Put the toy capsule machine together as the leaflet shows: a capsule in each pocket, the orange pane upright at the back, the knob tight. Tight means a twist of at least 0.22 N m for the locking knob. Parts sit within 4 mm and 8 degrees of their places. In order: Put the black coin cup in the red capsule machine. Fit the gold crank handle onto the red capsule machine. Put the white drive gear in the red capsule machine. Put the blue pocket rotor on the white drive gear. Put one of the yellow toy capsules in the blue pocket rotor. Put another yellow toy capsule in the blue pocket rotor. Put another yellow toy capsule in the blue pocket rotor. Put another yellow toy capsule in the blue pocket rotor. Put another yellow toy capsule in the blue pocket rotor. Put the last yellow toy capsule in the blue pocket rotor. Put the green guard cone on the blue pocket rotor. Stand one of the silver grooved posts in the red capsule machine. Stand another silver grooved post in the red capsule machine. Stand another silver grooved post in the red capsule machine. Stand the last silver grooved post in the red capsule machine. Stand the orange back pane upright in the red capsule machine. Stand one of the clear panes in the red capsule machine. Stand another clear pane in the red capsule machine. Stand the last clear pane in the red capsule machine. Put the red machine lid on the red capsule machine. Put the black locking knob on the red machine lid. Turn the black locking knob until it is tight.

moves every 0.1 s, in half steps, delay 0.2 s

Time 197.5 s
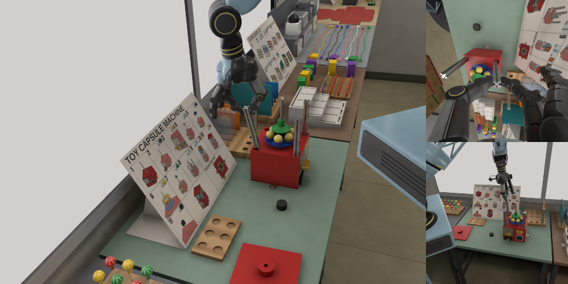C531 R517630506519598511409513539009t500482675i530595675m500514678r470596676e586483485

R502508501
R500508500
R500498500
R502498501
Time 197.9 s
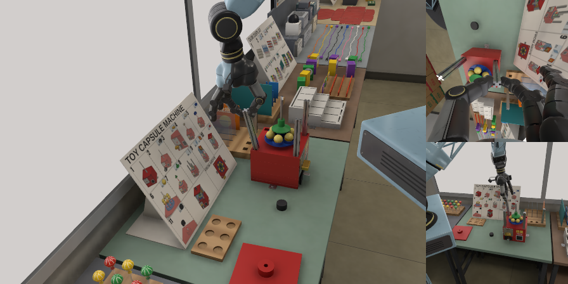C531 R516632505518598513408512538009t500482675i530595675m500514678r470596676e585483485

hold
hold
hold
hold
